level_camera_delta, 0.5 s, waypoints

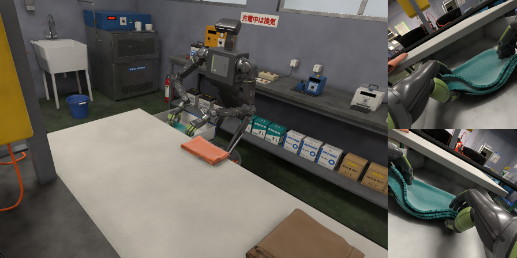R -79 850 1629, -6 91 -41, -65 -35 -67, 31, tips 15 24 124, 21 70 125, 4 70 125, -13 70 122, -28 72 109. L 30 848 1509, -41 91 -9, 65 36 67, 31, tips 14 -23 124, 21 -69 125, 4 -69 125, -13 -70 121, -28 -72 109. Base. Camera 1549, 4 47 88, 100 -8 0

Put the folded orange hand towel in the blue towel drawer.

R501497500500500500514t500493500i500507500m500507500r500507500l500507500 L501497500500500500513t501506500i500493500m500493500r500494500l500493500 B500500500
